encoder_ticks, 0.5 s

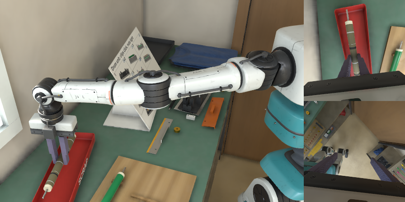R joints -2 114 35 121 -52 103 -136, 290 -331 321, 0 0 -100, 0 -100 0, 128. L joints 101 96 -112 35 98 -83 -83, 166 823 64, 0 0 -100, -37 -93 0, 23. Torso joints 362. Base. Camera -620 752 782, 80 -24 -55, -28 -96 1
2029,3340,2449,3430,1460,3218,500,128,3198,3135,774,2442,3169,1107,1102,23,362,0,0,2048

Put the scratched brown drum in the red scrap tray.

2027,3342,2450,3429,1460,3217,499,128,3194,3174,770,2515,3161,1128,1149,0,362,0,0,2048
